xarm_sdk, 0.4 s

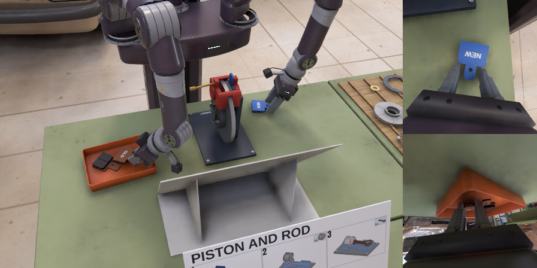R 335 -233 835, -44 -49 -75, 75 -66 -1, 24. L 213 281 818, -12 -32 -94, -93 36 0, 46. Base. Camera 1021 -254 1619, -66 22 -72, 30 95 2
right.set_servo_cartesian([334.5, -233.3, 835.5, -179.6, 41.4, 48.7])
right.set_gripper_position(214)
left.set_servo_cartesian([213.3, 280.9, 818.4, 179.9, -20.0, -111.0])
left.set_gripper_position(414)
base.move(0.0, 0.0, 0.0)

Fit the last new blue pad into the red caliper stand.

right.set_servo_cartesian([334.1, -233.2, 835.8, -179.6, 41.6, 48.8])
right.set_gripper_position(340)
left.set_servo_cartesian([213.6, 281.2, 818.0, 179.8, -20.1, -111.0])
left.set_gripper_position(0)
